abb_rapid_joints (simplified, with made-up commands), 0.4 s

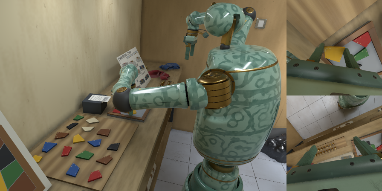R joints 29 135 -3 129 164 -94 53, 307 -363 311, 0 0 -100, 0 100 0, 110. L joints 84 16 -81 88 114 -116 -22, 505 42 63, -1 0 -100, 77 -64 -1, 58. Torso joints 278. Base. Camera 31 909 585, 38 -83 -40, -90 -43 4
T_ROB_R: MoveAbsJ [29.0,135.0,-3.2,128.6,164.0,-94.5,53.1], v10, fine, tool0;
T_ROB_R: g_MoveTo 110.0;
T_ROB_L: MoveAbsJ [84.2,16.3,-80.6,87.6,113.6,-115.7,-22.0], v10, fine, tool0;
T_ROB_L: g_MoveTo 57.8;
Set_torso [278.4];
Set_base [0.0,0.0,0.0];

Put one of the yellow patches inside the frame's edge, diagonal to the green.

T_ROB_L: MoveAbsJ [80.5,6.6,-74.6,74.6,108.5,-119.2,-66.4], v150, fine, tool0;
T_ROB_L: g_MoveTo 52.9;
